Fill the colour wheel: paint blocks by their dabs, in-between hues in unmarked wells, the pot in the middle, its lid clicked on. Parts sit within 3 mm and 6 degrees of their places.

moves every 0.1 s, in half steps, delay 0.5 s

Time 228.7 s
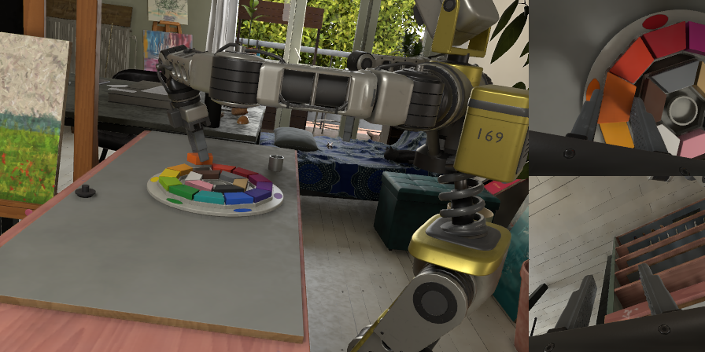C517 R566572615500600500477500403051e635516636 L471576531530594516546500411033e489522459

hold
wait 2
L498512500
L498524498
L498526498
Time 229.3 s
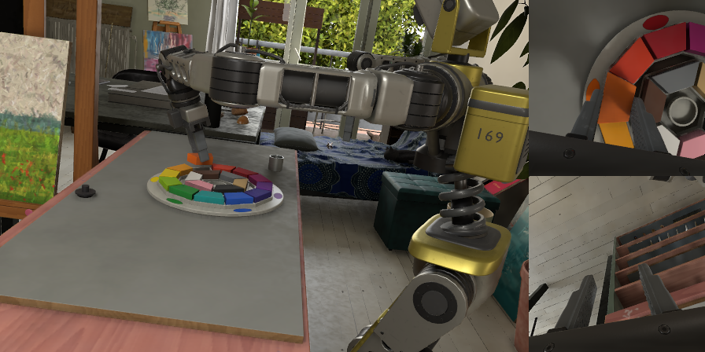C517 R566572615500600500477500403051e635516636 L470576531530594516546500411033e489522459

L500518500500498500500
L500514502
L500512500500500500506
hold
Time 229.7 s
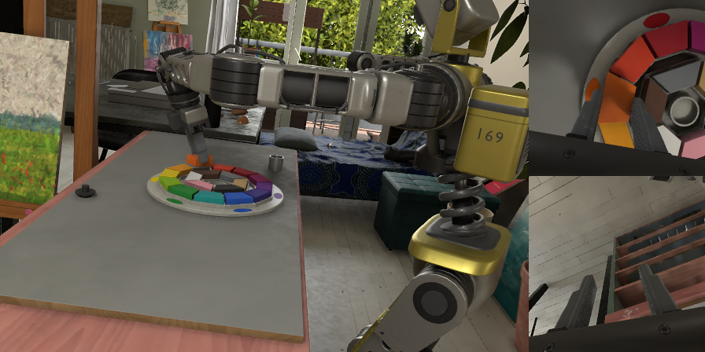C517 R566572615500600500477500403051e635516636 L470578531530594515546500411033e489523459

hold
hold
hold
hold
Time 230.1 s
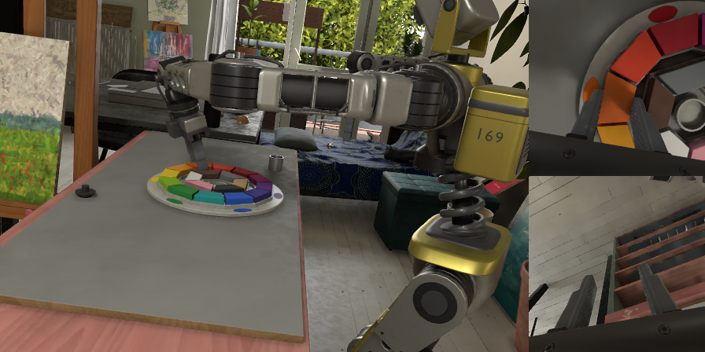C517 R566572615500600500477500403051e635516636 L470582531530594516546500411033e489525460

L500496500
L500476500
L502456504500500500511
L520452514496498504500
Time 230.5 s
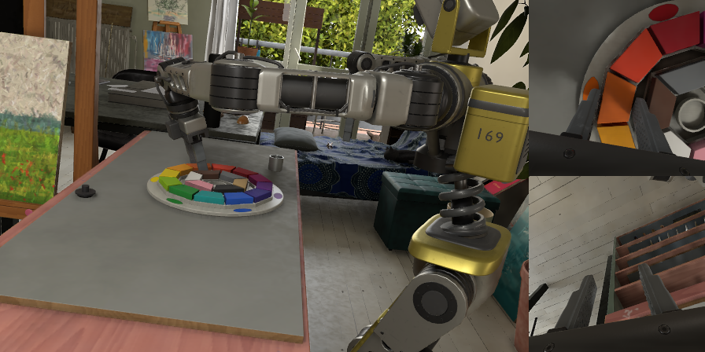C517 R566572615500600500477500403051e635516636 L470582531530594516546500411039e489525459

L540462530493494507500
L560478548491490511500
L573492560489490513500e498476538
L584500567490488515500
L586500569490486515500
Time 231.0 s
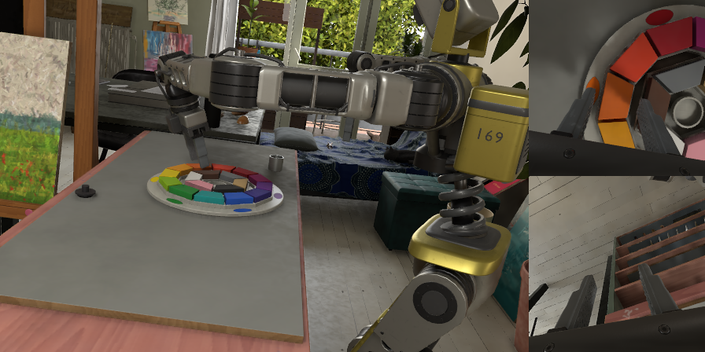C517 R566572615500600500477500403051e635516636 L471576531530594516546500411050e489522460

L589500570490486515500
L588500568490486517500
L584500565490488517500
L575502560492488515500e524478588
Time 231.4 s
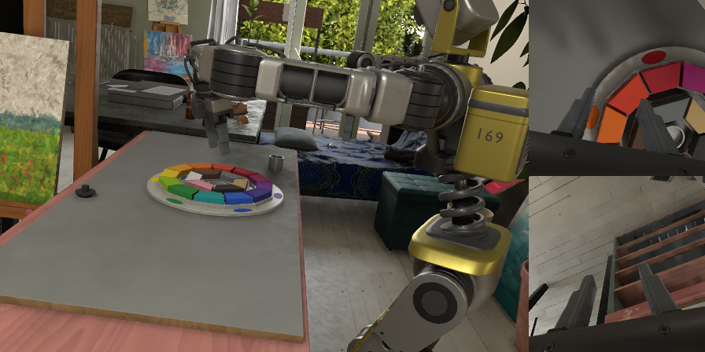C517 R566572615500600500477500403051e635516636 L484572542521597510552498415050e488517467

L560508546493490511500e525484574
L542512531497494506500
L520508516
L505504506500498500500
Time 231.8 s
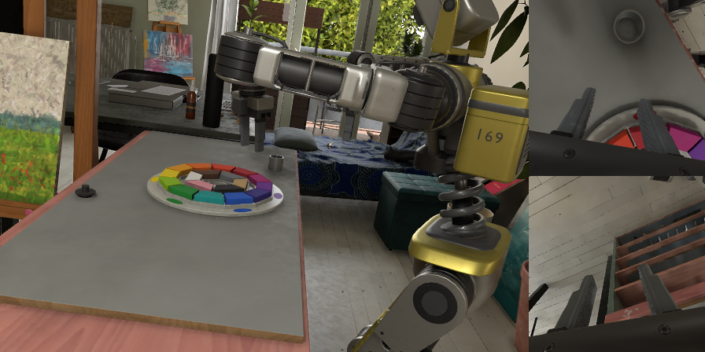C517 R566572615500600500477500403051e635516636 L503572557508600504561499421050e490513486

R500500500 L500500500
hold
L500502500
L500518500
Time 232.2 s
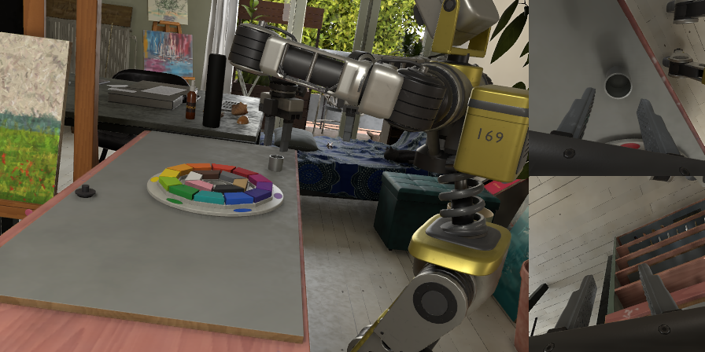C517 R566572615500600500477500403051e635516636 L514574566500600500565500424050e494511497

L500534500
L502536500
L502530500
L500518500
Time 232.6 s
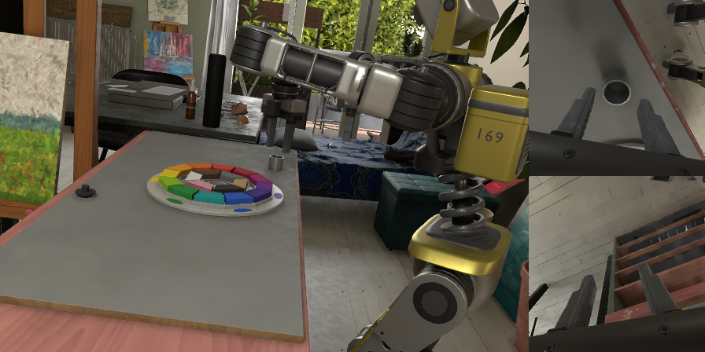C517 R566572615500600500477500403051e635516636 L514574566500600500566500425050e494512497

L500508500500500502483
hold
L500500500
hold
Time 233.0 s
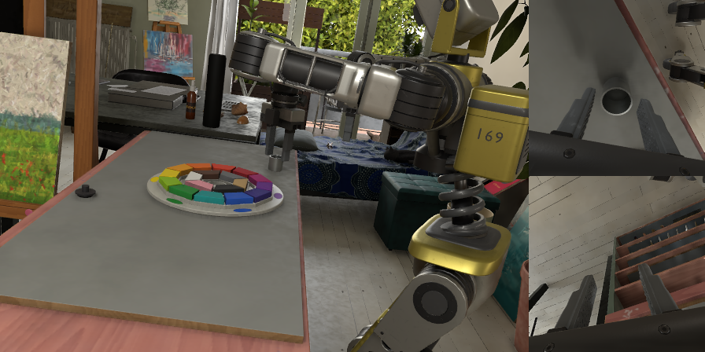C517 R566572615500600500477500403051e635516636 L515581566500600500566500425050e494515498

L498496500
L498476500
L498456498
L490454481
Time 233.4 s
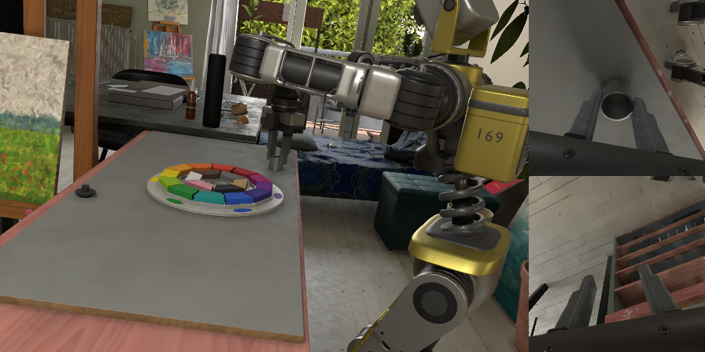C517 R566572615500600500477500403051e635516636 L515582566499600500566500425035e494516498

L477462460e487476455
L464478436e480482432
L455492421e478494414
L450500411e481502404
L445502408e486506397
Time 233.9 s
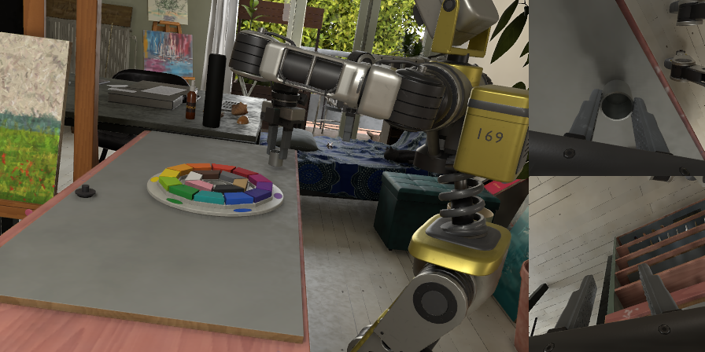C517 R566572615500600500477500403051e635516636 L514576566499600500566500425035e494512496

L445500406e494504398
L447500405e502502397
L447500407
L447500407
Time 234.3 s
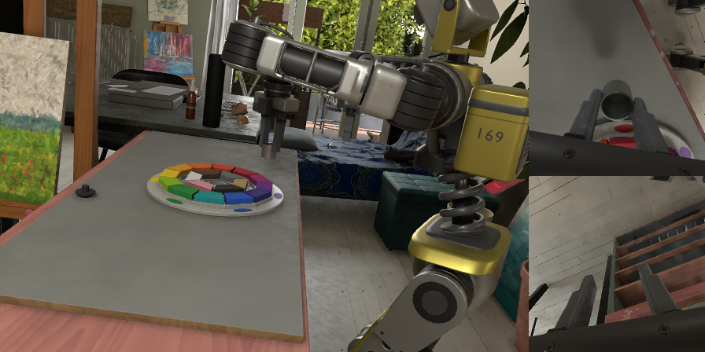C517 R566572615500600500477500403051e635516636 L506572551499600500566501425035e489510478

L450500411
L453502421
L463506440
L475508457
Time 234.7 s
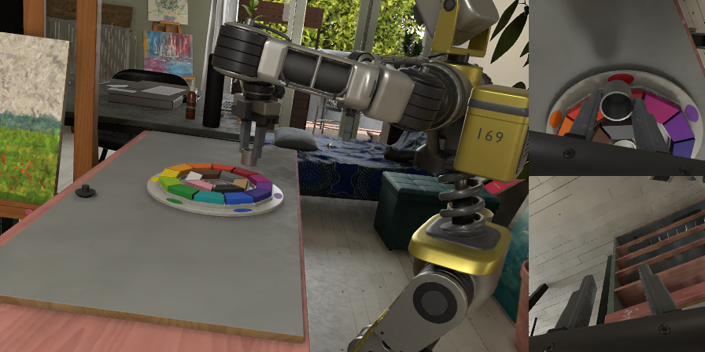C517 R566572615500600500477500403051e635516636 L495572531499600500566501425035e490512456

L487506477
hold
hold
hold
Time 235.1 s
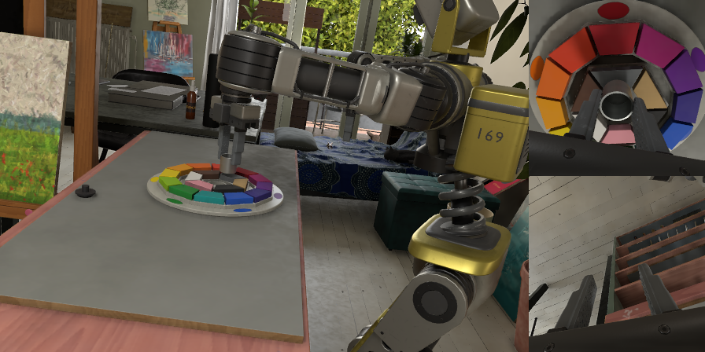C517 R566572615500600500477500403051e635516636 L484572513499600500566501425035e494514440

L500500500
L500502500
L500512500
L500524500
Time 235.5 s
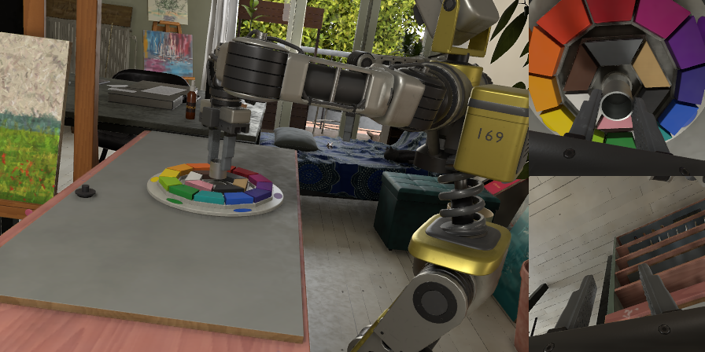C517 R566572615500600500477500403051e635516636 L482573509499600500566500425035e495515438

L500524500502502498500
L500520500
L500514500500500500500
L500510500500498500506
L500506502500500500500
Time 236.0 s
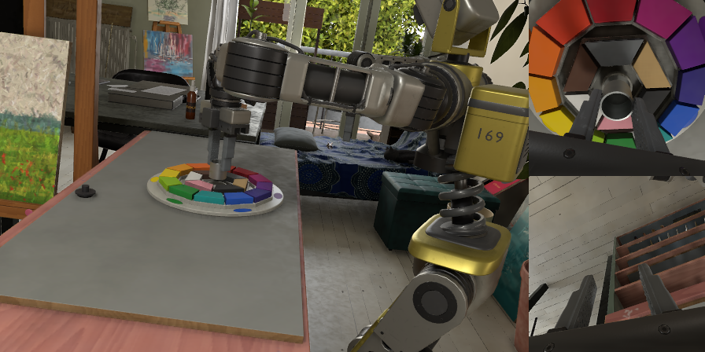C517 R566572615500600500477500403051e635516636 L482575509499600500566500425035e495516438

L500502500
hold
L500496500
L500476500e502486498
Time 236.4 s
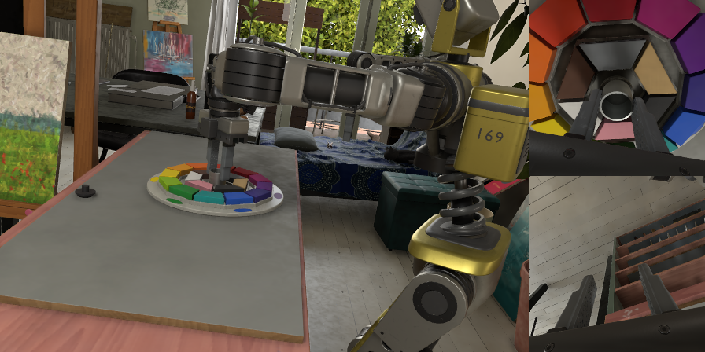C517 R566572615500600500477500403051e635516636 L482579509500600500565500424035e495517438

L498458498500502500486e504478496
L481462490500510500500
L458478481500520500500
L432492472500532500500
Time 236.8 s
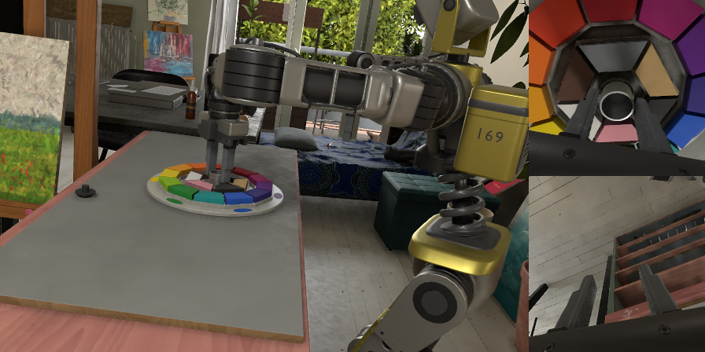C517 R566572615500600500477500403051e635516636 L482580509500600500565500424041e495517438

L417498463500542500500
L406500456500546500500
L402500455500550500500
L400502455500550502500
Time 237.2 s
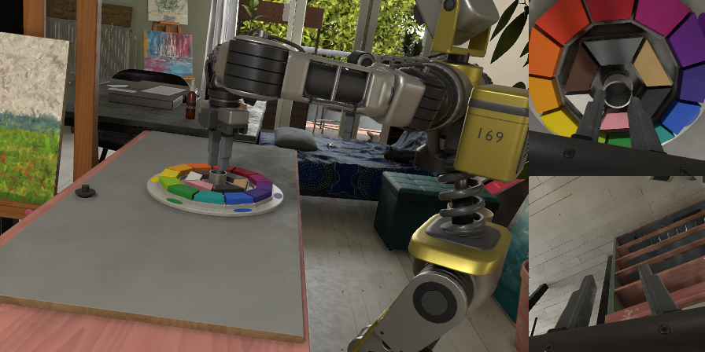C517 R566572615500600500477500403051e635516636 L479573508500600500561500421027e496514437

L400500457500550502500
L400500455498552502500e486498532
L402502457498552502500e483496542
L407508458500548502500e480502551
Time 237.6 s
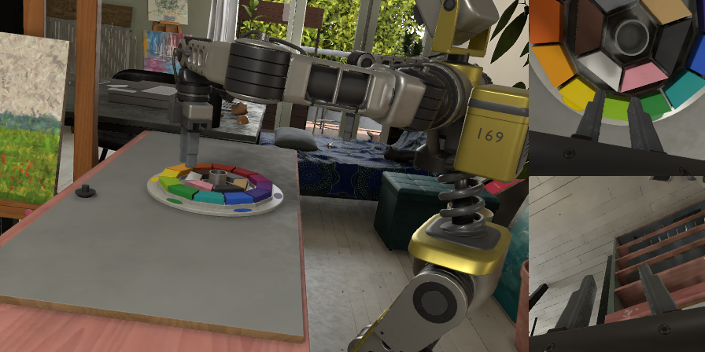C517 R566572615500600500477500403051e635516636 L461572499501600501535500406027e496516436

L415514463500542502500
L432520472498534502500
L454524481498524502500
L475516491500514502500
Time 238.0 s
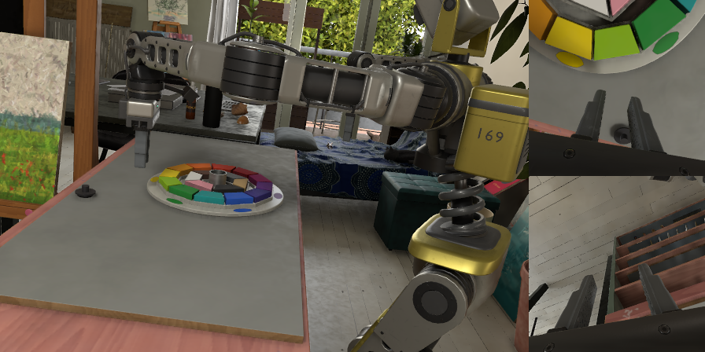C517 R566572615500600500477500403051e635516636 L440572490501600500498500400027e493516442

hold
hold
L500500502498500500500
hold
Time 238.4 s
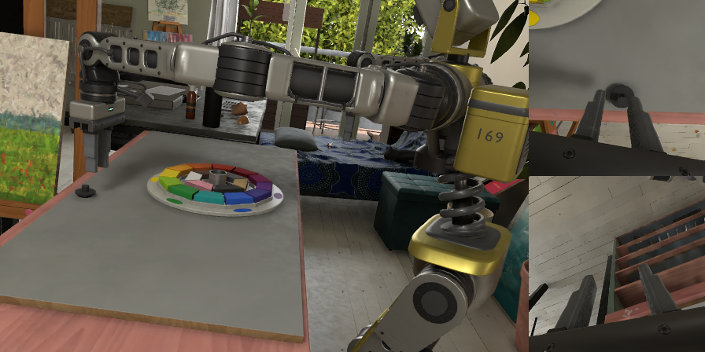C517 R566572615500600500477500403051e635516636 L424575482500600500471500404027e490519454

hold
L500518500
L500536500
L500540500
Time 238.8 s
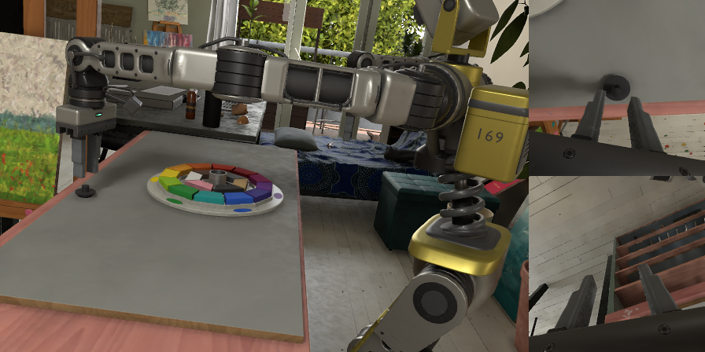C517 R566572615500600500477500403051e635516636 L422577481500600501467500406027e489519455

L500528500
L500516500
L500508500500500500481
hold
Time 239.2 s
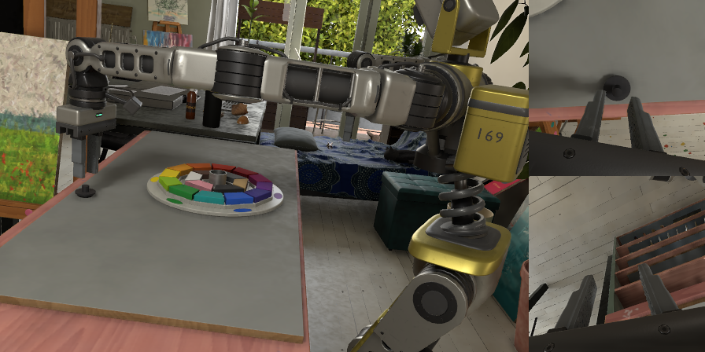C517 R566572615500600500477500403051e635516636 L422579481500600500467500406027e489521455

hold
L500500500
L500496500
L500478500
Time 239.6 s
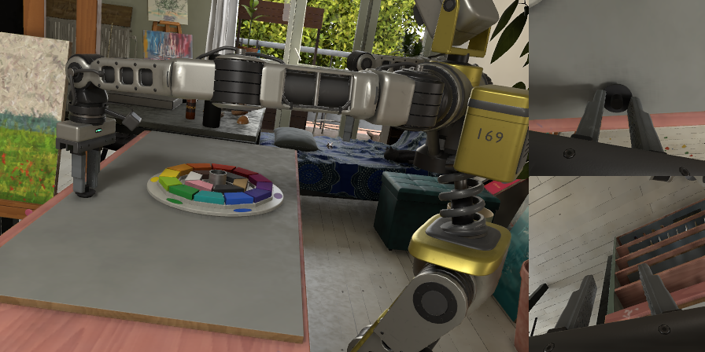C517 R566572615500600500477500403051e635516636 L422585481500600500467500406027e489523456

L502454502
L521442510500508500500
L542442519500516500500e515464452
L566462529500524500500
L583486537500530498500
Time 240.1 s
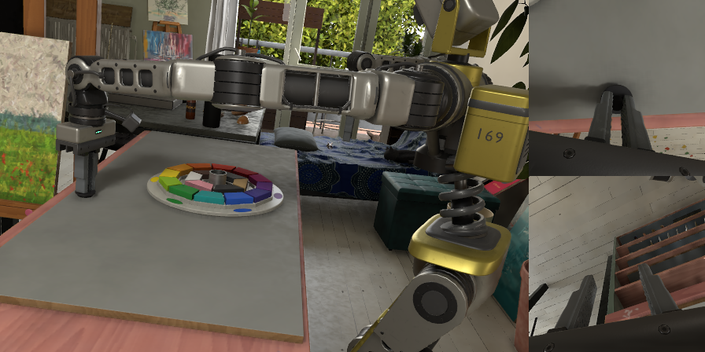C517 R566572615500600500477500403051e635516636 L422584481500600500467500406012e489522456

L593500542500536498500
L600502545502538498500
L602502545502538498500
L600500545500536498500
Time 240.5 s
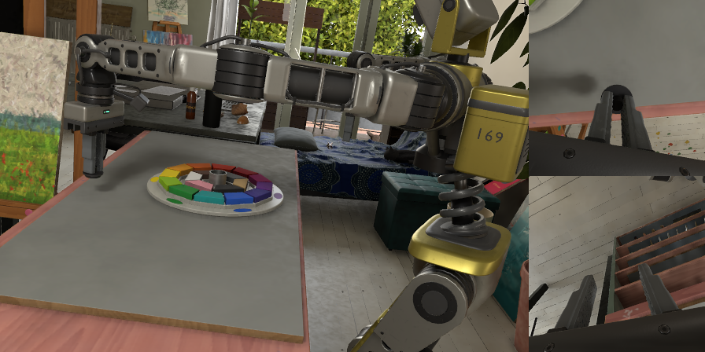C517 R566572615500600500477500403051e635516636 L428573484499600500460500408012e492516447

L598500547500536498500e507494487
L598500547500538498500e502490498
L594500544500536498500
L585502539500532500500
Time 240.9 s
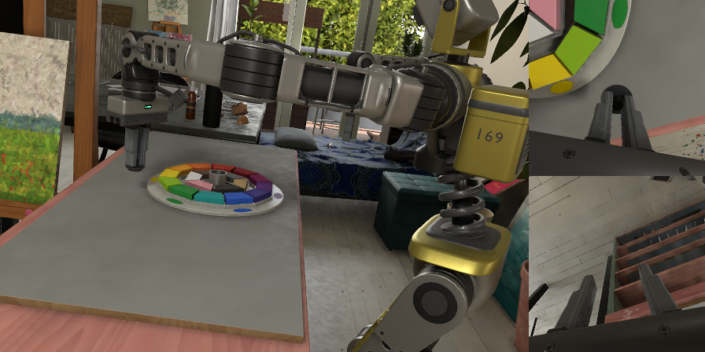C517 R566572615500600500477500403051e635516636 L448572493500600500437500422012e495516437

L566502531502524500500
L547502521502518498500
L523502511500510498500
hold
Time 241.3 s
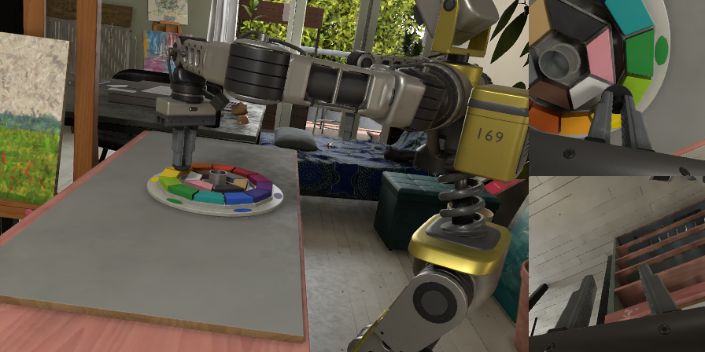C517 R566572615500600500477500403051e635516636 L469572503500600500419500442012e496515436

L500500500
hold
L500500500
L500504500
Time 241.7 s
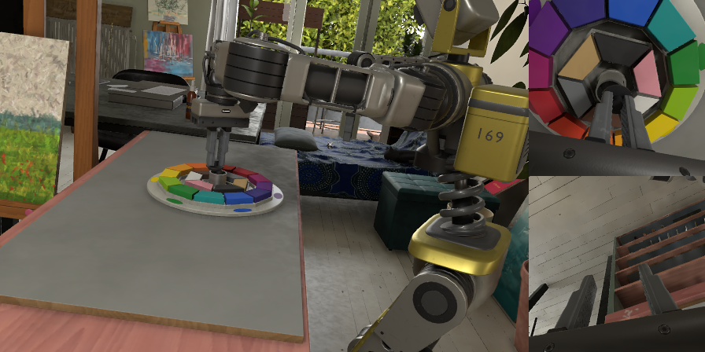C517 R566572615500600500477500403051e635516636 L482572509500600500410500456012e495515438

L500510500
L500512500
L500512500
L500514500
L502516500
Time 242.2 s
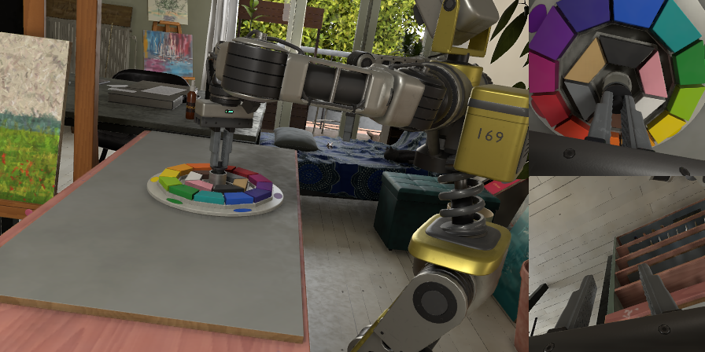C517 R566572615500600500477500403051e635516636 L482572509500600500410500456012e495515438

L502520500
L500526500
L500532500
L500538498
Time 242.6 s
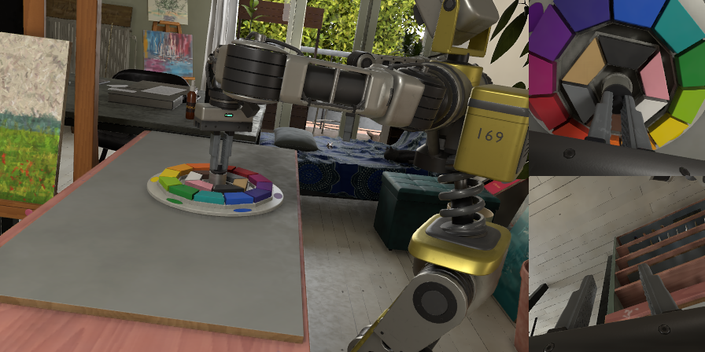C517 R566572615500600500477500403051e635516636 L482575509500600500410500456012e495516438

hold
L500540498
hold
hold
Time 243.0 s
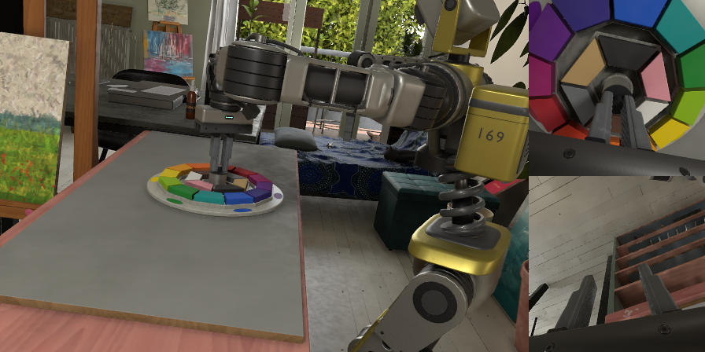C517 R566572615500600500477500403051e635516636 L482575509499600500410499456012e495516438

L502524498
L502510498
L502498498
L502490498
L500490500
hold
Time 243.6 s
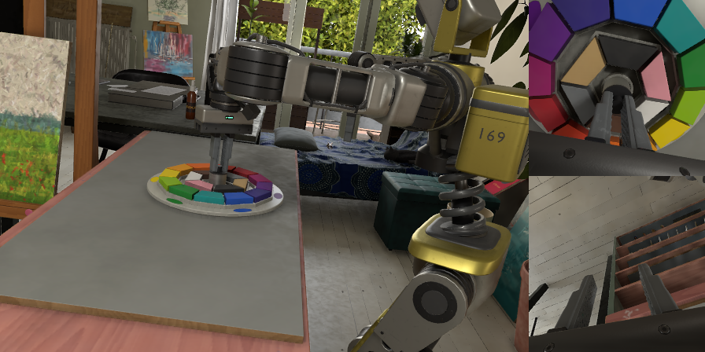C517 R567572615500600500477500403051e635516636 L482575509499600500410499456012e495517438

hold
hold
L500504500
L500508500
